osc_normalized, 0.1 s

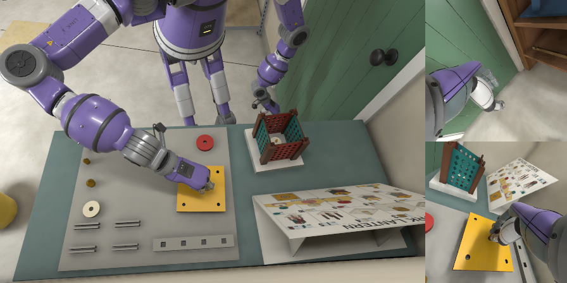R 476 -223 898, 10 10 -99, 66 74 14, 1, tips 15 40 124, 24 53 125, 6 59 126, -10 40 61. L 168 302 471, -5 -6 -100, -64 -77 8, 40, tips 15 -19 124, 21 -74 125, 4 -74 125, -12 -75 122. Base. Camera 682 -299 1572, -41 22 -89, 43 90 2

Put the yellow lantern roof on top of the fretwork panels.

[0.000, 0.000, 0.000, 0.000, 0.000, 0.000, 1.00, 0.000, 0.000, 0.000, 0.000, 0.000, 0.000, 0.000, 0.000, 0.000, 0.000, 0.000, -0.008, 0.000, 0.000, 0.000, 0.000, 0.000, 0.000, 0.16, 0.000, 0.000, 0.000, 0.000, 0.000, 0.000, 0.000, 0.000, 0.000, 0.000, 0.000, 0.000, 0.000, 0.000, 0.000]
